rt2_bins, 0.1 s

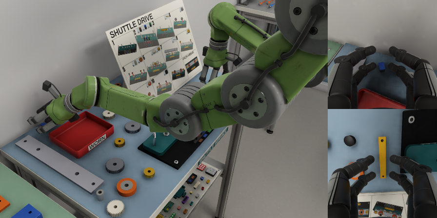R 426 -258 933, 0 -1 -100, 6 100 -1, 27, tips 18 -22 146, 18 22 146, -18 21 146, -18 -22 146. L 767 224 925, 78 25 -58, 30 -95 0, 23, tips 18 19 147, 18 -20 146, -18 -20 147, -18 20 147. Base. Camera 35 637 1530, 45 -67 -59, -82 -57 2

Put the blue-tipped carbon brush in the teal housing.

0 128 128 128 128 128 128 199 128 128 128 128 128 128 128 128 128 128 128 128 128 128 128 128 128 128 226 128 127 128 128 129 128 128 129 128 128 127 128 128 128 128
